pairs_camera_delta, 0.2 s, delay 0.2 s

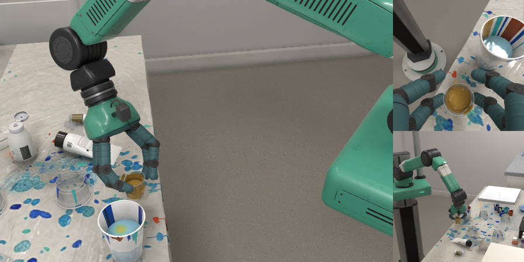R -108 86 805, 37 92 15, -79 39 -47, 34, tips 18 -25 147, 18 25 147, -18 25 146, -18 -25 146. Camera 658, 0 -77 -63

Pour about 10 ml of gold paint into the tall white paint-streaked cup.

position x=+0 y=+25 z=+19 rotation rx=+0.2 ry=-0.1 rz=+0.2 grip=+1 index index_x=+0 index_y=+0 index_z=+0 middle middle_x=+0 middle_y=-9 middle_z=-3 ring ring_x=+0 ring_y=+9 ring_z=-2
